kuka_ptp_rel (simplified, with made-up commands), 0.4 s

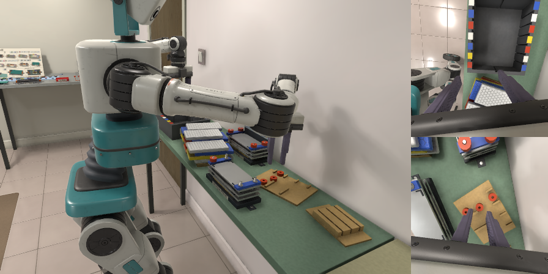R joints 82 32 -83 86 -97 93 -18, 516 -160 87, 0 0 -100, 95 -32 0, 32. L joints 92 85 -77 134 101 -101 -19, 301 335 177, 0 0 -100, 94 35 0, 91. Torso joints 346. Base. Camera 2 -863 500, 32 87 -37, 94 -33 2

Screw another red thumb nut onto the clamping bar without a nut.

R: PTP_REL {A1 -2.59, A2 -0.18, A3 -0.81, A4 -0.64, A5 -2.02, A6 -2.44, A7 7.50}
